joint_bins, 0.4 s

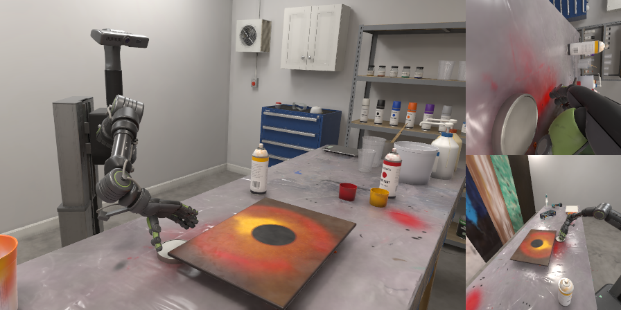R joints 146 49 -71 69 -108 80 3, 315 -606 47, 50 -37 -79, 57 82 -2, 83, tips 16 -17 107, 25 115 100, 7 117 105, -12 117 101, -33 111 80. Torso joints 757. Camera 350 -1432 496, 12 96 -26, 99 -12 4

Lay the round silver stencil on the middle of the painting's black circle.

121 138 137 125 129 122 122 255 128 128 128 128 128 128 128 128 128 128 128 128 128 128 128 128
